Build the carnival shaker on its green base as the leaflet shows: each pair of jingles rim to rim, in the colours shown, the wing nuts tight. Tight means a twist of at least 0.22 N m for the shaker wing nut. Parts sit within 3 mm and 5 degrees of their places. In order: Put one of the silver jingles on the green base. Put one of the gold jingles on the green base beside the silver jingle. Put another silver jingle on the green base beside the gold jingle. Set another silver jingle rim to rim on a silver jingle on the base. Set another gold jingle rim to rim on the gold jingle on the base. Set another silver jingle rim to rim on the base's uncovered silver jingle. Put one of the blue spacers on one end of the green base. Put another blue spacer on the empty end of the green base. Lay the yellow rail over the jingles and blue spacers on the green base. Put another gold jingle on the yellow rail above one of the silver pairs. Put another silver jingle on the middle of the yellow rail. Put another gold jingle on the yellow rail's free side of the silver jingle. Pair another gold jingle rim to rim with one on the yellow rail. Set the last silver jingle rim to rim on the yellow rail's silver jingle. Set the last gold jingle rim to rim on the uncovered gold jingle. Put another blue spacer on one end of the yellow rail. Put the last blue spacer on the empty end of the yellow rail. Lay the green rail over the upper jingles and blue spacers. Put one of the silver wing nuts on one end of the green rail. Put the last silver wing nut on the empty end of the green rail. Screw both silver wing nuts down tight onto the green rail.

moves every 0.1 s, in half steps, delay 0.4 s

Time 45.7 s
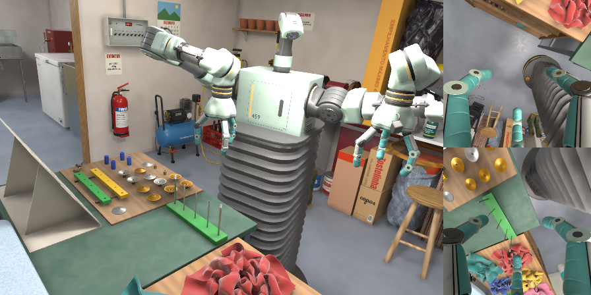C520 R504582484500600500598500482097t500439647i547527647m453527647e449514527 L607568434500600500401500489098t500561647i547473647m453473647e667533460

R447518536500454500500t500512494i496498494m504498494 Lt500489494i490506491m510506491
R449518536500452500500t500512491i497498496m503498496 Lt500488490i491505495m509505495
R451520536500452500500t500511488 Lt500488487i493504498m507504498
R452522534500452500500t500509496i493496496m507496496 Lt500488491
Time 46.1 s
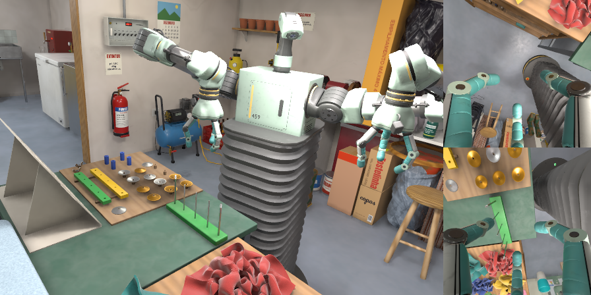C520 R494585490500600500599500510069t500449647i534519641m466519641e441516535 L607568434500600500401500489070t500551647i534481641m466481641e668533460

R454522532500452500500t500498501i500500499m500500499 Lt500491495
R456524529500452500500t500500499 Lt500493498
R456526529500452500500 Lt500495500
R449536536500452500500 Lt500506503i498501499m502501499
